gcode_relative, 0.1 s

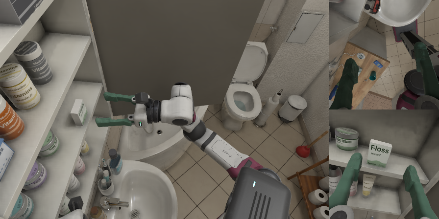R 515 83 1575, 70 71 -7, 71 -71 0, 76. L 271 287 1433, 0 0 -100, 0 -100 0, 100. Camera 141 218 2070, 43 -42 -80, -65 -76 5

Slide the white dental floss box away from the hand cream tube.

T1 G91 G1 X7.4 Y10.4 Z-0.5 A-0.3 B-0.3 C0.4 S76.0
